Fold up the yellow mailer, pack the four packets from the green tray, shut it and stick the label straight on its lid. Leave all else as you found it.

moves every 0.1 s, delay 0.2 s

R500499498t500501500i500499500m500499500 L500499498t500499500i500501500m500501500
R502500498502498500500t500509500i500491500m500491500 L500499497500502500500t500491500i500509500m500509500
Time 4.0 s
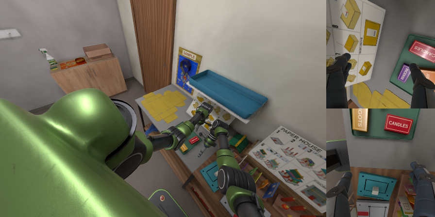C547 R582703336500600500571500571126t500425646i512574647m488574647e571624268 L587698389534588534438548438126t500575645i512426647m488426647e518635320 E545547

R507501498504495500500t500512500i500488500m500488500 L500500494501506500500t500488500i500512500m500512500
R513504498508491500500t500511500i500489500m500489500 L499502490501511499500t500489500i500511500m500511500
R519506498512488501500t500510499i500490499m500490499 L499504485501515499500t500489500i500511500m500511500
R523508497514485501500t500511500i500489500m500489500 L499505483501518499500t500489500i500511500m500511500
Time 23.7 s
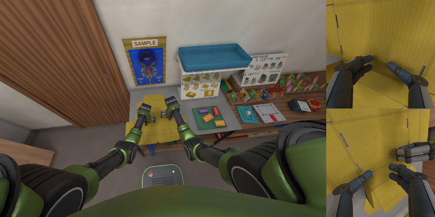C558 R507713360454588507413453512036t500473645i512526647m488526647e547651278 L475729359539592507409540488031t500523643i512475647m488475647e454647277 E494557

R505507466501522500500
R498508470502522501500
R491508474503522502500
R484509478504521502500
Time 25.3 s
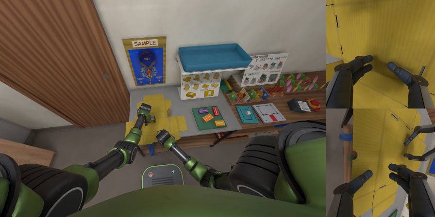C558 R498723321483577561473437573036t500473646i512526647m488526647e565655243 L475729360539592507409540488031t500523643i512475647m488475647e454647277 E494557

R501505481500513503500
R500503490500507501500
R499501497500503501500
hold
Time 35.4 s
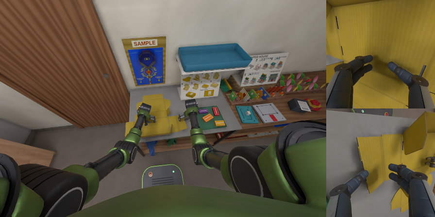C558 R544716360465593496408464487042t500466646i512526646m488526646e554652275 L475729360539592507409539488033t500524644i512475647m488475647e453647277 E494557

R497500500500499496500t500519496
R514506502500500497500
R528519504500500501500t500506499 Lt500533503
R532531505499500505500t500495502
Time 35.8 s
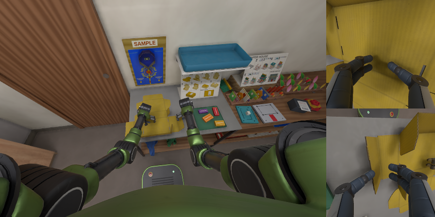C558 R544715360472596496405472486023t500486642i512526646m488526646e553652275 L475729360539592507409540488032t500524643i512475647m488475647e454647277 E494557

R523534504t500487503
R509529502t500486503
R492520502501500499500
R480513502501500495500
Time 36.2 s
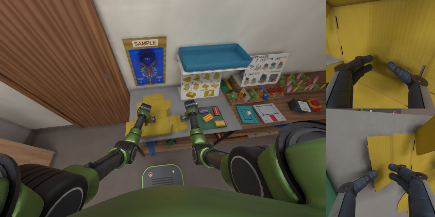C558 R552724361468595495406468486029t500480644i512526646m488526646e556652277 L475729360539592507409539488032t500524644i512475647m488475647e454647277 E494557

R471508503502500489500
R467506503502500483500
R466505504503500479500
R466504503503500478500
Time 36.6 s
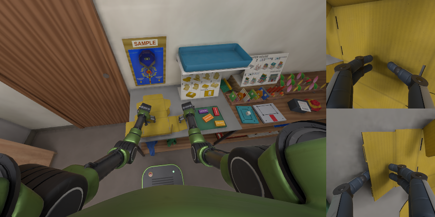C558 R545729362479598497403479486036t500473645i512526646m488526646e552651279 L475729360539592507409539488032t500524644i512475647m488475647e454647277 E494557

R469502502503500479500
R473500502503500480500
R476498501503500482500
R477497499502500484500
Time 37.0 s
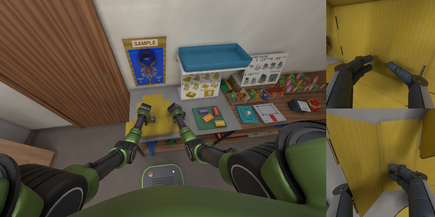C558 R536730362502600500401502485037t500472645i512526646m488526646e544649283 L475729360539592507409539488032t500524644i512475647m488475647e454647277 E494557

R477491498501500492500t500503500
R475485498499500501500t500507500
R473484497498500510500t500510499
R471487497497500516500t500512498
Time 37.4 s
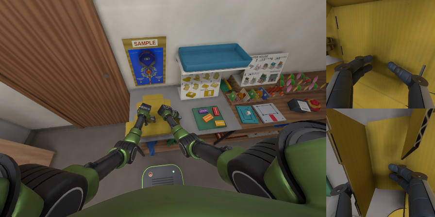C558 R527727362518598503403518486043t500465647i512526646m488526646e538647286 L475729360539592507409539488032t500524644i512475647m488475647e454647277 E494557

R474495497497500516500t500513498
R482501498498500514500t500510498
R498499500498500510500
R514495502499500507500t500504499
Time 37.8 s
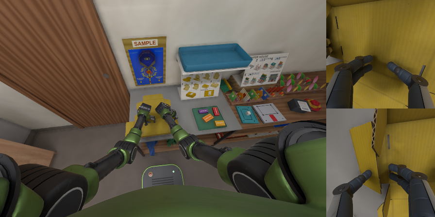C558 R519724361502600501401502486034t500474645i512526646m488526646e539648284 L475729360539592507409540488032t500523643i512475647m488475647e454647277 E494557

R529498505499500503500t500501499 Lt500534503
R537506506500500499500t500499500
R532517505500500496500t500497500
R521521503501500495500t500497501
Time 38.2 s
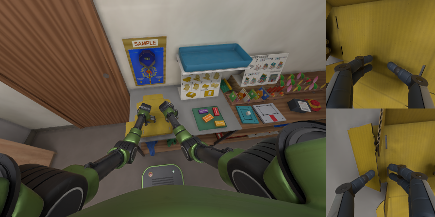C558 R524723362495600499401495486030t500479644i512526646m488526646e543649282 L475729360539592507409540488032t500523644i512475647m488475647e454647277 E494557

R507511502501500496500t500496501
R496495501t500497501
R486477499500500500500t500497501
R479466498499500502500
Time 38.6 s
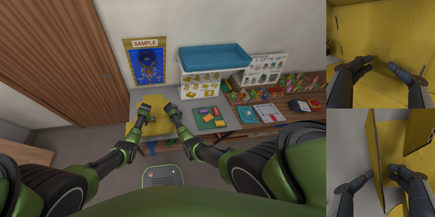C558 R532728362499600500401499486034t500474645i512526646m488526646e544649282 L475729360539592507409539488032t500523643i512475647m488475647e454647277 E494557

R472464497499500504500
R469468496499500506500
R471476497499500508500t500502499 Lt500534503
R480483498498500511500t500503499
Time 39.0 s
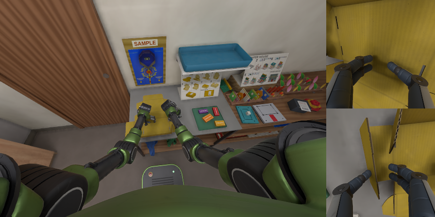C558 R523715361495600500401495486038t500471646i512526646m488526646e543649281 L475729360539592507409539488032t500523643i512475647m488475647e454647277 E494557

R503484502497500514500
R528481504497500517500t500504500i500497500m500497500
R543475503497500520500t500505499i500496499m500496499
R545473499497500520500t500502500i500498500m500498500
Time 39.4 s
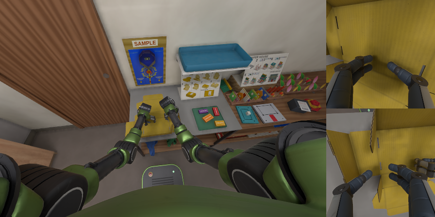C558 R520709361482598498403482486035t500473645i512526646m488526646e546650280 L476729360539592507409540488032t500523643i512475647m488475647e455647277 E494557

R531480499498500514500t500506498i500495499m500495499
R514490499t500499501i500501501m500501501
Ri500500501m500500501 Lt500534503
hold
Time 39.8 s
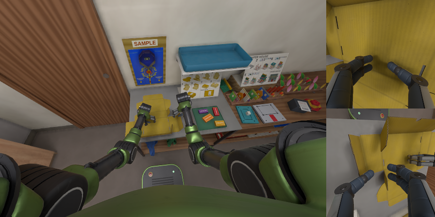C558 R533700361461592495409461487026t500479644i512521646m488521646e552652277 L475729360539592507409539488032t500524644i512475647m488475647e454647277 E494557

hold
R505507503500500498500t500501500i500499500m500499500
R512513505501500497500t500505499i500496499m500496499
R521522508501500495500t500501500i500499500m500499500
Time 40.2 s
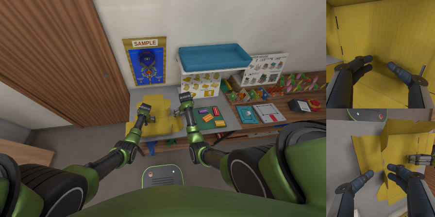C558 R534700361461592495409461487030t500476646i512523647m488523647e552652277 L475729360539592507409540488032t500524644i512475647m488475647e454647277 E494557

R525529509501500494500t500504500i500496500m500496500
R519533508500500494500t500502500i500498500m500498500
R507534504t500506498i500495499m500495499
R497534502501500498500t500502500i500498500m500498500
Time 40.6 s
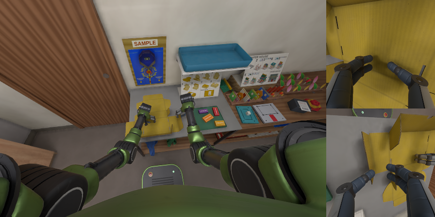C558 R541708363467594495407466487024t500479646i512520647m488520647e553651279 L475729360539592507409539488032t500524644i512475647m488475647e454647277 E494557

R491533500t500505499i500496499m500496499
R491527499t500500501i500499500m500499500
R492519499t500499500 Lt500535503
R495510500t500498501
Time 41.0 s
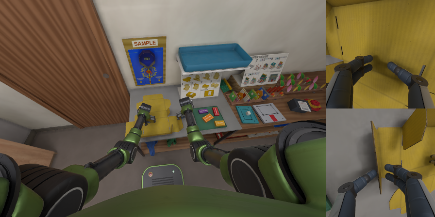C558 R540722364469595496406469486015t500484645i512516646m488516646e553651280 L475729360539592507409539488032t500524644i512475647m488475647e454647277 E494557

hold
hold
Rt500504500i500497500m500497500
Rt500505500i500496501m500496501
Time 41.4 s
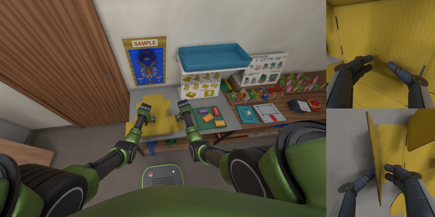C558 R539724364469595496406469486017t500482646i512516646m488516646e552651280 L475729360539592507409539488032t500524644i512475647m488475647e454647277 E494557

R499501500t500505500
Rt500505500i500495500m500495500
Rt500500499i500494500m500494500
Rt500499500i500494500m500494500
Ri500495500m500495500
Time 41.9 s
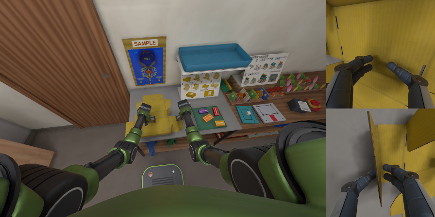C558 R539724364469595496406469486006t500488646i512511647m488511647e552651280 L475729360539592507409539488032t500524644i512475647m488475647e454647277 E494557

Rt500501500i500499499m500499499
R499500501500500499500t500506498i500497498m500497498
R497496501500500496500t500505500i500497500m500497500
R493492500501500492500t500501500i500500501m500500501
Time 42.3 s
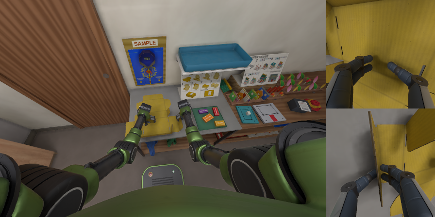C558 R539724364469595496406469486002t500487645i512507646m488507646e552651280 L475729360539592507409539488032t500524644i512475647m488475647e454647277 E494557

R489486500502500486500t500503499i500497499m500497499
R484482499502500481500t500508496i500494497m500494497
R480478498502500479500t500510495i500493496m500493496
R476477498502500479500
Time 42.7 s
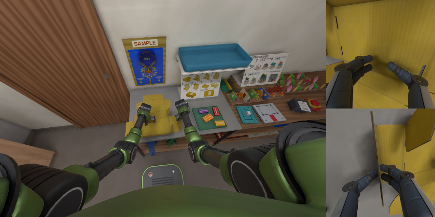C558 R537720363484599498402484486000t500489645i512505646m488505646e549651279 L475729360539592507409539488032t500524644i512475647m488475647e454647277 E494557

R472477497503500481500t500510496i500493497m500493497
R471479497502500484500t500509496
R474483498502500488500m500492497
R479489498501500492500t500507498i500494498m500494498
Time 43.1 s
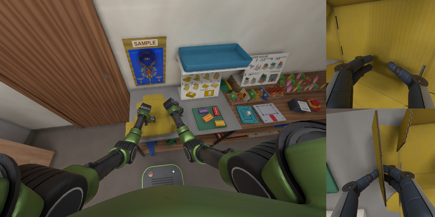C558 R530713362506600501401506486000t500490644i512505646m488506646e542649281 L475729360539592507409539488032t500524644i512475647m488475647e454647277 E494557

R487495499t500502499i500498499m500498499
R493498500500500498500t500499500i500501500m500501500
R498500501t500498500i500502500m500502500
Rt500497500i500503500m500503500
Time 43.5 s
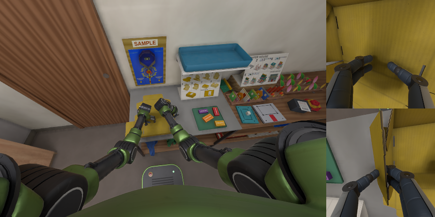C558 R524709361515599503402515486000t500489645i512506647m488506647e539648282 L475729360539592507409540488032t500524644i512475647m488475647e454647277 E494557

Rt500496500i500504500m500504500
Rt500487500i500515500m500514500
Rt500485500m500514500
Rt500485500
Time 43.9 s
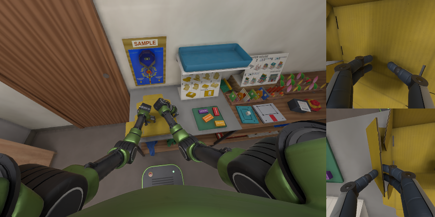C558 R523709361516599503402516486008t500484645i512509647m488509647e538648283 L475729360539592507409540488032t500524644i512475647m488475647e454647277 E494557

Rt500492500i500506500
Rt500499500
Rt500504500
R500500500499500501500
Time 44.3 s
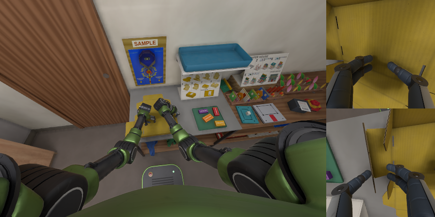C558 R523709361516599503402516486036t500469645i512523647m488522647e539648283 L475729360539592507409540488032t500524644i512475647m488475647e454647277 E494557

R503498500499500506500t500504500
R507496500498500512500t500503500
R511494500498500516500
R512493501497500519500t500501500
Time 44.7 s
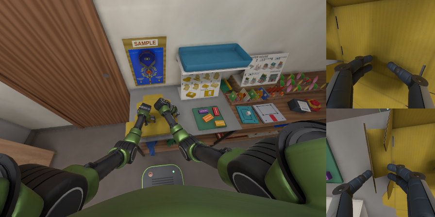C558 R524708361511599502402512486033t500473645i512523647m488523647e541649281 L475729360539592507409540488032t500524644i512475647m488475647e454647277 E494557

R513492500497500520500t500499500
R513490500497500521500t500499500
R514488500497500520500t500501500
R514487501497500520500t500502500
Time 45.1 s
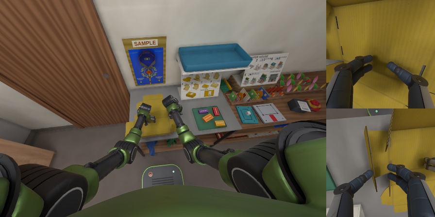C558 R528706361488599498402488486032t500474645i512523647m488523647e547651278 L475729360539592507409540488032t500524644i512475647m488475647e454647277 E494557

R512489501498500516500
R509492501499500512500
R504495501
R501498500500500503500
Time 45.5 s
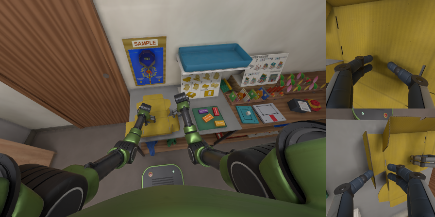C558 R533701361465594495407465487030t500475645i512523647m488523647e552652277 L475729360539592507409539488032t500524644i512475647m488475647e454647277 E494557

hold
hold
hold
hold
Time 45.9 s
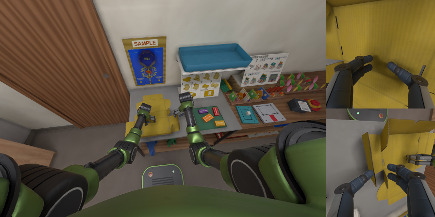C558 R533700361461592495409461487030t500476645i512523647m488523647e552652277 L475729360539592507409539488032t500524644i512475647m488475647e454647277 E494557

hold
hold
R499501500499500500500 Lt500536502
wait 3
R507504502500500502500t500505500i500495500m500495500
R517509502499500505500
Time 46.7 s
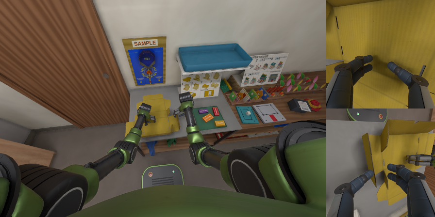C558 R533700361461592495409461487030t500476645i512523647m488523647e552652277 L475729360539592507409539488032t500524643i512475647m488475647e454647277 E494557

R531515503499500509500t500505500i500495500m500495500
R538522503498500512500t500505500i500495500m500495500 Lt500535503
R533532502498500515500t500505500i500495500m500495500
R522541500498500516500t500505500i500495500m500495500
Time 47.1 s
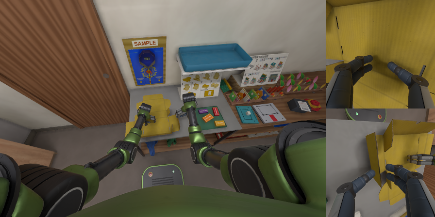C558 R541704361454589494412454487021t500480645i512518647m488518647e556652277 L475729360539592507409540488032t500524643i512475647m488475647e454647277 E494557

R508548499498500517500t500505500i500495500m500494500
R497549497498500517500t500505500i500495500m500494500 Lt500534503
R485543496498500515500t500505500i500495500m500494500
R475532495499500512500t500505500i500495500m500494500
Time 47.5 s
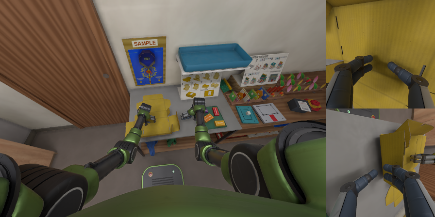C558 R547721361434575490426434489008t500487645i512512647m488511647e560651281 L475729360539592507409539488032t500524644i512475647m488475647e454647277 E494557

R467516495499501508500t500505500i500495500m500494500
R464501495499501505500t500505500i500495500
R463486495500500503500t500507497i500495498m500494497
R461480494t500518491i500490495m500488494
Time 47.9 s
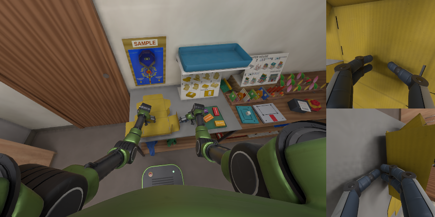C558 R539728359426566489434425490000t500492645i512505646m488504647e560650282 L475729360539592507409539488032t500524644i512475647m488475647e454647277 E494557

R456483493500500498500t500514493i500494497m500493496
R456486494500500494500t500506498i500499500m500497499 Lt500532503
R462490496500500492500t500501500i500502501m500500501
R470494497501500492500t500500499i500502501m500501501 Lt500533503
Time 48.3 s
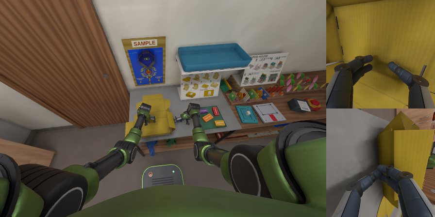C558 R526722357425566490435425490000t500496644i512501645m488501645e555652277 L475729360539592507409539488033t500524644i512475647m488475647e454647277 E494557

R488492499501500494500t500495500i500507501m500506501
R505485502500500496500t500486501i500517502m500517501
R516473505500500495500t500480501i500523502m500518501
R516462506501500493500t500482500i500522501m500521500 Lt500534503
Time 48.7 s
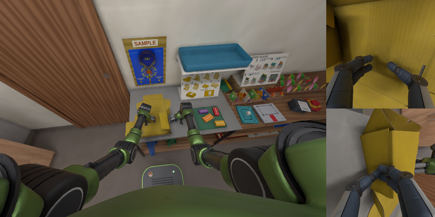C558 R518718356432572490429431489000t500492645i512504645m488503646e554652275 L475729360539592507409539488032t500524644i512475647m488475647e454647277 E494557

R501454504502500488500t500490500i500518500m500515500
R482452501502500485500i500509500
R468459499502500484500t500499500i500504500m500504500
R463471499501500486500i500499500 L498516494
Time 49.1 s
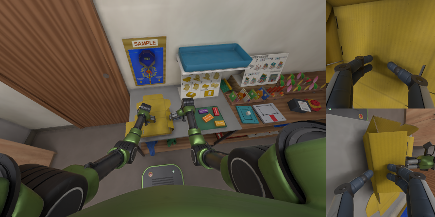C558 R522705357440579492422439488035t500474645i512527646m488524646e552652275 L475729360539592507409539488032t500524644i512475647m488475647e454647277 E494557

R462489498501500488500i500497500 L498508496
R462503498501500490500 L498498497
R462512497501500491500 L497488498t500534502
R462514496501500492500 L494481499
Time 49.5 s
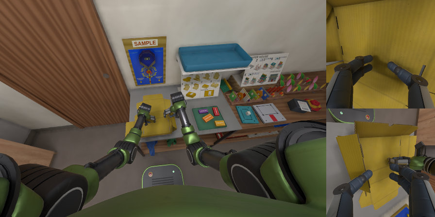C558 R508696356456590494411455487037t500473645i512527646m488526646e546651277 L476728359539592506409540488037t500529646i512475647m488475647e454647276 E494557

R464518495501500494500 L485482503500500496500t500518499
R468523495 L475484508501499493500t500492500
R473532496500500501500 L462491511501499492500t500476500
R477539498499500504500 L453496513501499492500t500474499
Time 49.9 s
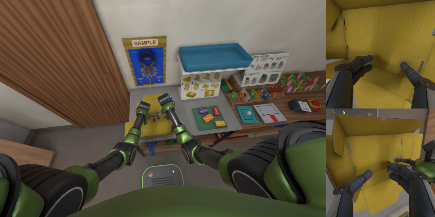C558 R496703354464593495408463487036t500473645i512526646m488526646e541649278 L472722359543590506411543487063t500555647i512475647m488475647e453648274 E494557

R479545499499500507500 L447501514501500494500t500481499
R481546500499500508500 L445504514501500495500t500490499
R486542499500500507500 L445504513501500495500t500496499
R491536497500500505500 L446504511501500495500
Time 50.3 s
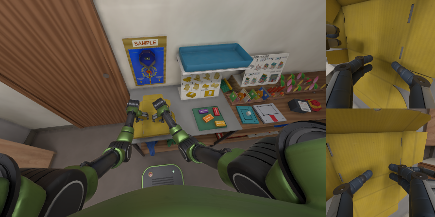C558 R487718354457590493411457487036t500473645i512526646m488526646e538648281 L454721365551586507415551488037t500529646i512475647m488475647e445646278 E494557

R496528496 L456503509
R500522496 L468502507501500498500
R502517496 L483501503
R502517495 L493500501
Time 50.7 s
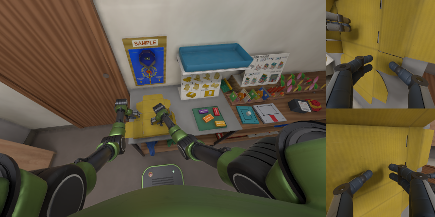C558 R485728353454588493413453487034t500475645i512526646m488526646e537647283 L438723368555583508418556488035t500527645i512475647m488475647e438642284 E494557

Rt500491503
R499513495t500487505
Rt500483506
Rt500481507
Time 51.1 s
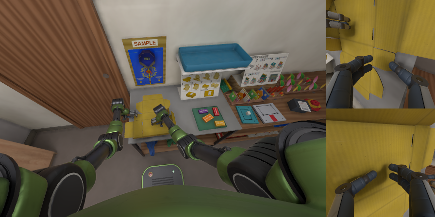C558 R485730354454589494412454487025t500484641i512526646m488526646e536647284 L435723369555583508418556488035t500527645i512475647m488475647e436641286 E494557

Rt500478507
Rt500476507
Rt500474507
Rt500472507 L499501501
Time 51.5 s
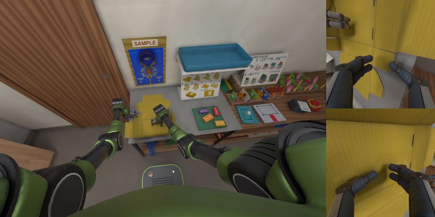C558 R485730355454589494412454487026t500483641i512526646m488526646e536647285 L435723370555583508418556488035t500527645i512475647m488475647e436641287 E494557

Rt500470507 L499502502
hold
Rt500470506
Rt500469505
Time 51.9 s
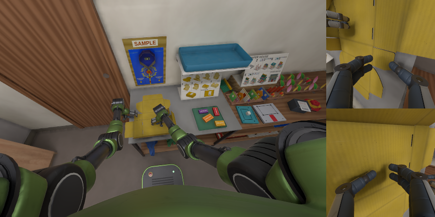C558 R485729355454589494412454487028t500481643i512526646m488526646e536646285 L435723370555583508418556488035t500527645i512475647m488475647e436641288 E494557

Rt500468505
hold
Rt500467504 L498504500
Rt500466504 L496511501
Rt500466504 L496515501
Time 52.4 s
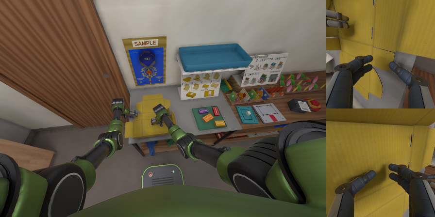C558 R485729355454589494412454487029t500480643i512526646m488526646e536646285 L435723370555583508418556488035t500527645i512475647m488475647e436640288 E494557

Rt500466504 L498515501
Rt500465504 L501512501
L505507502
L509503502
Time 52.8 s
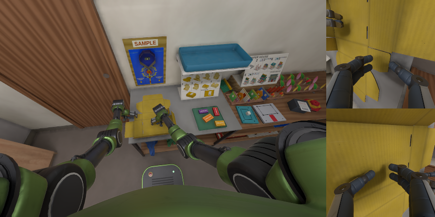C558 R485729355454589494412454487030t500479643i512526646m488526646e536646285 L434728370555583508418556488034t500526645i512475647m488475647e435638291 E494557

Rt500464503 L513501502t500502501
L514497502500500501500
Rt500464503 L513489502499501503500t500502501
Rt500464503 L512484502499501505500
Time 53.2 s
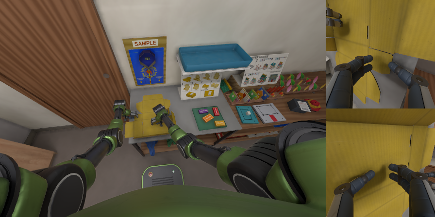C558 R485729355455589494412454487032t500478643i512526646m488526646e537646286 L437727371554584508417555488039t500530646i512475647m488475647e437639291 E494557

L511482502499500506500t500495500
L512483502499500507500t500493499
Rt500464503 L513484502498500509500t500491499
L516485502498500509500t500489499
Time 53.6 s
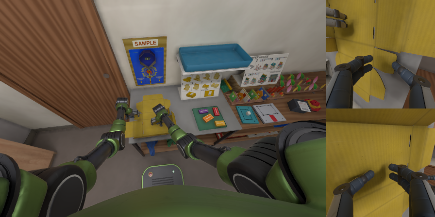C558 R485729355455589494412454487032t500477643i512526646m488526646e537646286 L440721372546588507412547488042t500534647i512475647m488475647e441641288 E494557

L518486503498500509500t500488498
L519489503499500508500t500487498
L519492503499500508500t500487498
L510495502t500487498
